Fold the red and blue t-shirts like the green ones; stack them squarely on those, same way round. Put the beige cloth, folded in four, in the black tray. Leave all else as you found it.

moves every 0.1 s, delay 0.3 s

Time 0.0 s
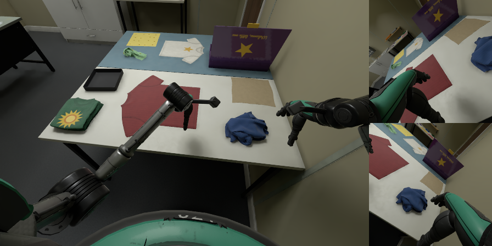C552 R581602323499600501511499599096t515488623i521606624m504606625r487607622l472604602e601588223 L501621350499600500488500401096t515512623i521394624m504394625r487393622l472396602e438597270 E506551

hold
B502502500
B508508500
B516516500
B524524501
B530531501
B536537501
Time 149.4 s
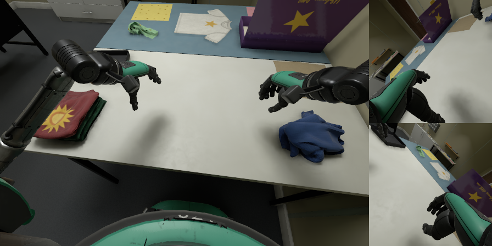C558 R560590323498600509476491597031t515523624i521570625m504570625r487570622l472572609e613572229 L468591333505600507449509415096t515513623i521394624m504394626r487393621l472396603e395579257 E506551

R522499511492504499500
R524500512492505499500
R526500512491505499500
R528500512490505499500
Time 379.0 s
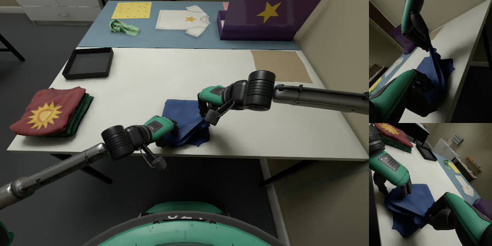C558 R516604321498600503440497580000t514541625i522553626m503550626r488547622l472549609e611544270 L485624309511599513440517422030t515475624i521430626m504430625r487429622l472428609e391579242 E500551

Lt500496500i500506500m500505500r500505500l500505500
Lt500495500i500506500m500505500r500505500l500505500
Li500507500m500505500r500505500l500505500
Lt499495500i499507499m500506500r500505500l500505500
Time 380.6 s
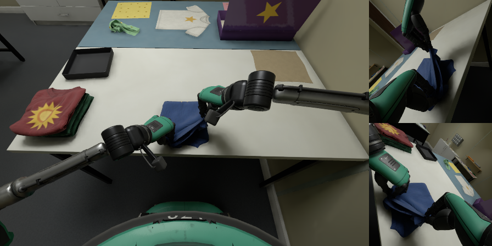C558 R516604321498600503440497580000t514541625i522553626m503550626r488547622l472549609e611544270 L485623309511598514440517422004t514467626i522449626m504449626r487453621l472451609e391579242 E500551

hold
hold
hold
hold
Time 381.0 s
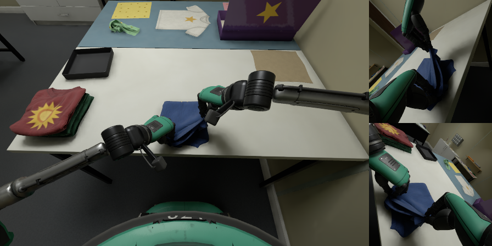C558 R516604321498600503440497580000t514541625i522553626m503550626r488547622l472549609e611544270 L485623309511598513440517422002t514464626i521447626m505447626r487452622l472451609e391579242 E500551

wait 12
L499497501
L499492503499500501500
L499488506498500502500
L499485508497500502500
L499483510497500503500
L499482511497500503500
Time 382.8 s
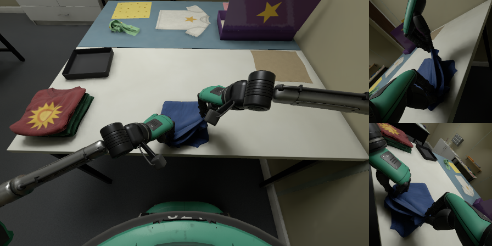C558 R516604321498600503440497580000t514541625i522553626m503550626r488547622l472549609e611544270 L485621310510599513440516422002t515464626i522447626m505447627r487452622l472451609e391579243 E500551

L499483512497500502500
L499483513497500502500
L499483514
L499484514498500502500
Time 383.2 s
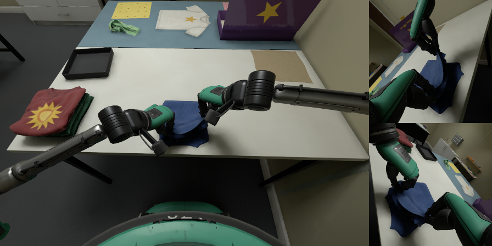C558 R516604321498600503440497580000t514541625i522553626m503550626r488547622l472549609e611544270 L484615314506599508439510421002t515464626i522447626m505447626r487452622l472451609e392578248 E500551

L499486513498500502500
L499488513498500502500
L500490512498500501500
L500492510
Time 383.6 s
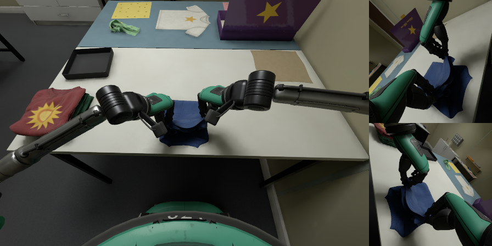C558 R516604321498600503440497580000t514541625i522553626m503550626r488547622l472549609e611544270 L484608320503600505439506421002t515464626i522447626m505447626r487452622l472451609e395577256 E500551

L500495506
hold
hold
hold
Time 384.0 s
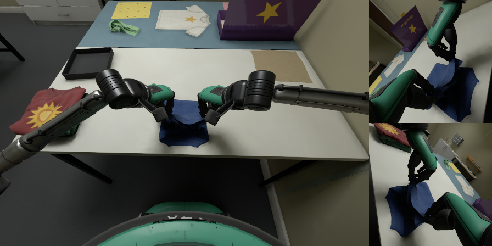C558 R516604321498600503440497580000t514541625i522553626m503550626r488547622l472549609e611544270 L483605324502600503439504421002t515464626i522447626m505447626r487452622l472451609e397576259 E500551

R500496503 L499496503
R500493507 L499493506500500501500
R500490510 L499490509499500501500
R500489511499500500500 L500489509e503494511
R501488512 L500487511
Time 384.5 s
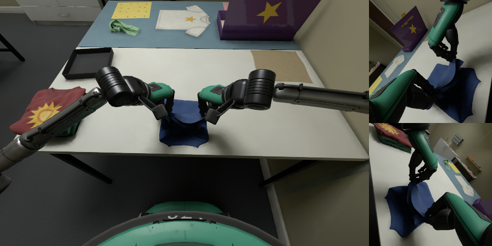C558 R516603322498600503440497580000t514541625i522553626m503550626r488547622l472549609e611544270 L483604325502600503439504421002t515464626i522447626m505447626r487452622l472451609e397576260 E500551

R500487513499500499500 L500487513
R500487514 L499486514499500501500
R500486516 L499486515
R501486517499500500500 L500485516
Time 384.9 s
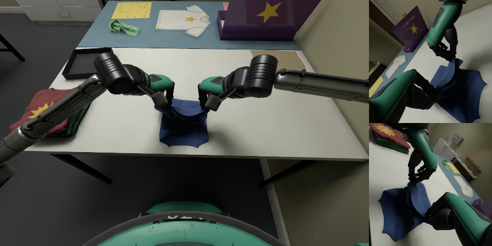C558 R516599327498600502440497580000t514541625i522553626m503550626r488547622l472549609e610542272 L483599329502600502439503421002t515464626i522447626m505447626r487452622l472451609e398574264 E500551

R500485518 L500485517
R500485519499500499500 L500485518499500501500
R501485520 L500485519
R501486520499500499500 L500485520499500501500
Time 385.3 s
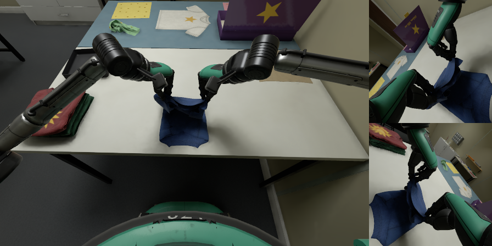C558 R516592334499600500440499580000t514541625i522553626m503550626r488547622l472549609e607540275 L483593336501600501439501421002t515464626i522447626m505447626r487452622l472451609e402572271 E500551

R501485521 L500484520
R500484521499500499500 L500485521499500501500
R501486522 L500486521499500501500
R501488522499500499500e490491510 L500489521499500501500
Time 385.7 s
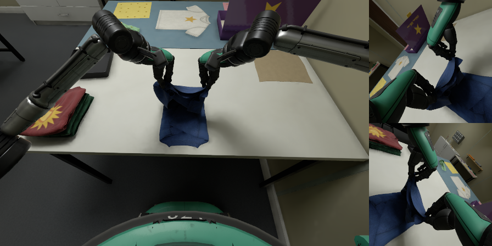C558 R516586342500600499440501580000t514541625i522553626m503550626r488547622l472549609e604538279 L483587344499600499439499421002t515464626i522447626m505447626r487452622l472451609e406569277 E500551

R501492521499500499500 L501492521499500501500
R501496521 L501496520
R500500520499500499500 L501499520
R501501519 L500502519
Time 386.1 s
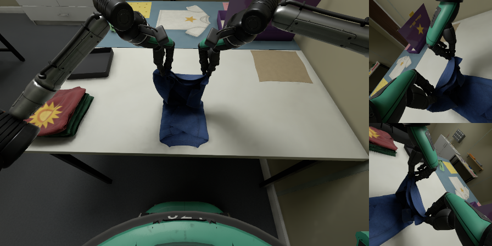C558 R517581351502600498440503580000t514541625i522553626m503550626r488547622l472549609e600535283 L483583353498600497439497421002t515464626i522447626m505447626r487452622l472451609e411565283 E500551

R500502517 L500503518500500501500
R500504516 L499504516
R500505515 L500504515
R501506513500500499500 L500505513500499500500
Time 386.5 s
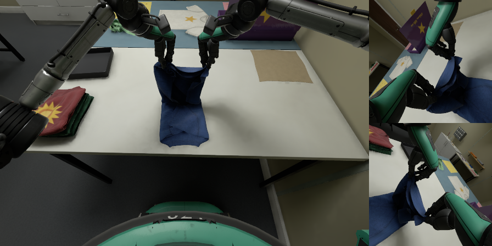C558 R517582358503600496440505580000t514541625i522553626m503550626r488547622l472549609e596535286 L483583360498600497439496421002t515464626i522447626m505447626r487452622l472451609e414563285 E500551

R501505511 L500505511
R500503507
L500500502500500500500
hold
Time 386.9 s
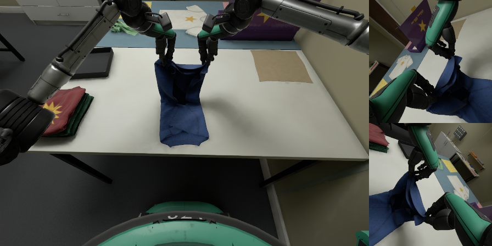C558 R517584364503600496440505580000t514541625i522553626m503550626r488547622l472549609e593536288 L483585365497600496439495421002t515464626i522447626m505447626r487452622l472451609e418562288 E500551

hold
hold
hold
hold
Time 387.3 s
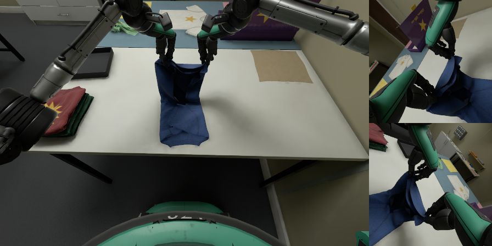C558 R517584365503600496440505580000t514541625i522553626m503550626r488547622l472549609e591536289 L483585367497600496440495421002t515464626i522447626m505447626r487452622l472451609e419562288 E500551

hold
R500503503 L499503503
R500506506500500501500 L499506506501500499500
R499508509501500501500 L499508509
R499509511 L499509510501500499500
R499510512502500501500 L499510511502500499500
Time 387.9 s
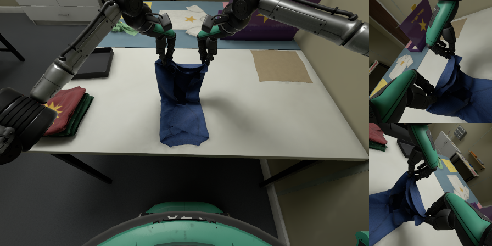C558 R517585366503600496440505580000t514541625i522553626m503550626r488547622l472549609e591536289 L483586367497600496440495420002t515464626i522447626m505447626r487452622l472451609e419562288 E500551

R500512513502500502500 L499511512502500499500
R499512514502500502500 L499512513502500499500
R499513515502500501500 L499513514502500499500
R499514516502500501500 L498515515502500498500
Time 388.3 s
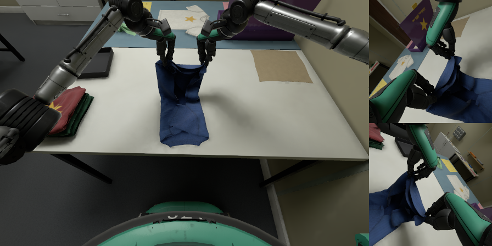C558 R517589370502600498440503580000t514541625i522553626m503550626r488547622l472549609e589539290 L483590372499600498439498421002t515464626i522447626m505447626r487452622l472451609e420563288 E500551

R499515516503500502500 L498515515503500498500
R499516516503500502500 L498515515503500498500
R499516516503500502500 L499515515503500498500
R500515516503500502500e488506503 L498515515503500498500
